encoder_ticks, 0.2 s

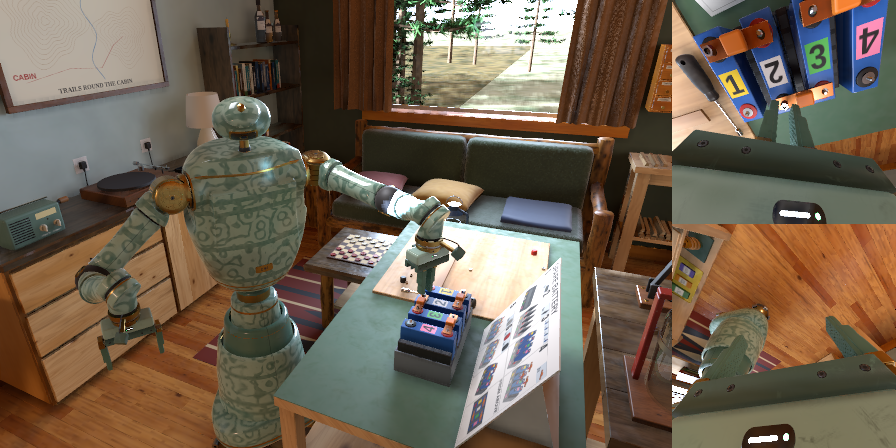R joints 16 52 3 113 164 164 124, 374 -430 47, -9 0 -100, 0 -100 0, 110. L joints 86 24 -54 53 112 -135 -105, 635 272 156, 0 -1 -100, 7 -100 1, 16. Torso joints 305. Base. Camera 1403 -418 802, -80 44 -41, 49 87 -2
2228,2635,2080,3331,3913,3914,3455,110,3025,2325,1437,2650,3323,512,853,16,305,0,0,2048

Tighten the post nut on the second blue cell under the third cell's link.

2228,2634,2080,3331,3913,3914,3455,110,3041,2336,1391,2654,3342,543,1160,16,305,0,0,2048
